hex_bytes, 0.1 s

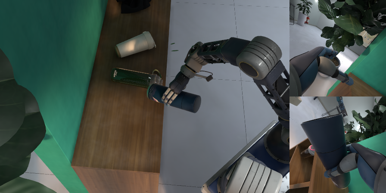R 98 1086 669, -31 94 -11, -57 -27 -78, 68, tips 12 -1 105, 18 81 106, 4 78 105, -11 78 102. L -6 986 178, -56 13 82, 83 -1 56, 81, tips 13 10 103, 18 -89 104, 3 -89 105, -11 -90 102. Camera 1845, -1 85 53, 100 2 0

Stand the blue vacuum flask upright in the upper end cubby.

8A27C57FF7B184E8C5588800800800800800800800800800800800800800800800800800800000800800800800800800800800800800800800
